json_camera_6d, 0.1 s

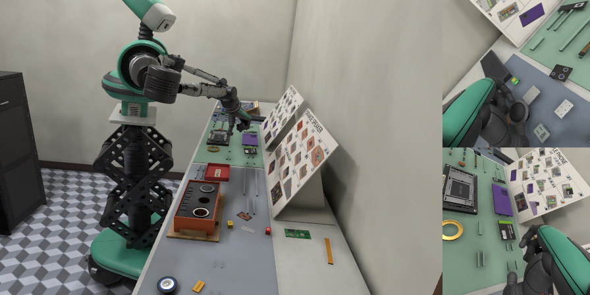R 63 -55 1271, -6 93 37, 63 -26 73, 30, tips 16 16 107, 16 78 107, 6 43 74, -10 40 66, -21 39 59. L 84 -214 1964, -5 93 37, -94 -17 30, 25, tips 17 -19 107, 16 -74 108, 7 -44 74, -10 -40 66, -22 -39 59. Base. Camera 1347, 5 -93 -37
{"right": {"position": [0.063, -0.055, 1.271], "rotation": [-0.771, -0.279, 0.573, 0.634, -0.256, 0.729], "gripper": 0.030, "thumb": [0.016, 0.016, 0.107], "index": [0.016, 0.078, 0.107], "middle": [0.006, 0.043, 0.074], "ring": [-0.010, 0.040, 0.066], "little": [-0.021, 0.039, 0.059]}, "left": {"position": [0.084, -0.214, 1.964], "rotation": [-0.342, 0.329, -0.880, -0.938, -0.169, 0.301], "gripper": 0.025, "thumb": [0.017, -0.019, 0.107], "index": [0.016, -0.074, 0.108], "middle": [0.007, -0.044, 0.074], "ring": [-0.010, -0.040, 0.066], "little": [-0.022, -0.039, 0.059]}, "base": [0.000, 0.000, 0.000]}

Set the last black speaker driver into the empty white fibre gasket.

{"right": {"position": [0.063, -0.055, 1.272], "rotation": [-0.771, -0.279, 0.573, 0.634, -0.256, 0.729], "gripper": 0.029, "thumb": [0.016, 0.016, 0.107], "index": [0.016, 0.078, 0.107], "middle": [0.006, 0.043, 0.074], "ring": [-0.010, 0.041, 0.065], "little": [-0.021, 0.039, 0.059]}, "left": {"position": [0.084, -0.214, 1.964], "rotation": [-0.342, 0.328, -0.881, -0.938, -0.170, 0.301], "gripper": 0.010, "thumb": [0.017, -0.021, 0.106], "index": [0.017, -0.070, 0.107], "middle": [0.007, -0.044, 0.073], "ring": [-0.010, -0.040, 0.065], "little": [-0.021, -0.039, 0.059]}, "base": [0.000, 0.000, 0.000]}
